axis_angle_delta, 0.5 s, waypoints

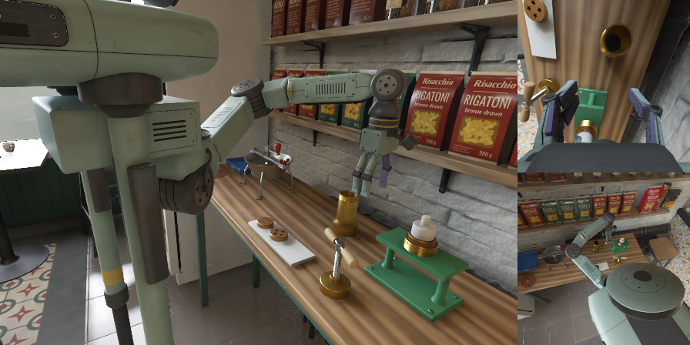R 651 -200 177, 0 0 -100, 100 -8 0, 84. Base. Camera -16 -515 451, 63 70 -34, 75 -66 2

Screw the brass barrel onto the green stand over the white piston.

position: 3.1 7.7 -3.5; rotation: 0.01 -0.01 1.00 18.7
base: 0.0 0.0 0.0
